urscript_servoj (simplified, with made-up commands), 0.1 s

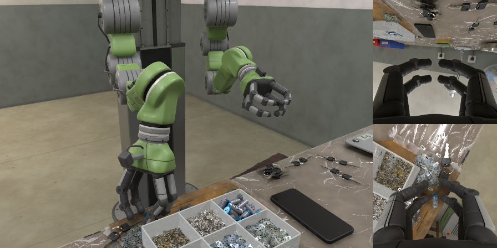R joints 14 2 71 38 125 123 -89, 578 -380 784, 14 -25 -96, -88 -48 0, 24, tips 18 -20 146, 18 20 147, -18 20 146, -18 -20 146. L joints -26 -38 59 104 149 65 89, 544 20 911, 91 -24 -35, 23 97 -9, 11, tips 18 14 131, 18 -13 131, -18 -13 131, -18 13 131. Torso joints 546. Camera 1055 -592 1185, -77 51 -38, 55 84 0
right: servoj([0.2517, 0.0384, 1.2358, 0.6657, 2.1843, 2.1449, -1.5484])
right: rq_move(207)
right: set_thumb([0.018, -0.020, 0.146])
right: set_index([0.018, 0.020, 0.147])
right: set_middle([-0.018, 0.020, 0.146])
right: set_ring([-0.018, -0.020, 0.146])
left: servoj([-0.4608, -0.6654, 1.0299, 1.8091, 2.6047, 1.1400, 1.5500])
left: rq_move(232)
left: set_thumb([0.018, 0.014, 0.131])
left: set_index([0.018, -0.013, 0.131])
left: set_middle([-0.018, -0.013, 0.131])
left: set_ring([-0.018, 0.013, 0.131])
set_torso([0.546])

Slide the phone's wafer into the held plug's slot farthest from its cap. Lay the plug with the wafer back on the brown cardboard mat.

right: rq_move(209)
right: set_thumb([0.018, -0.020, 0.147])
right: set_index([0.018, 0.019, 0.147])
right: set_middle([-0.018, 0.019, 0.146])
left: set_index([0.018, -0.014, 0.131])
left: set_middle([-0.018, -0.014, 0.131])
left: set_ring([-0.018, 0.014, 0.131])
